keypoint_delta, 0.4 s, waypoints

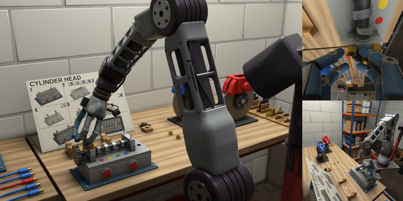R -237 452 1006, -44 88 -21, 45 1 -89, 28, tips 18 -24 146, 18 20 146, -18 16 146, -18 -15 146. Base. Camera 591, 0 30 95, 100 1 0

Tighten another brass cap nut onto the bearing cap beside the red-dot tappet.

R484500517518500440563500469t501501501i500504501m500506500r500495500 B500500500
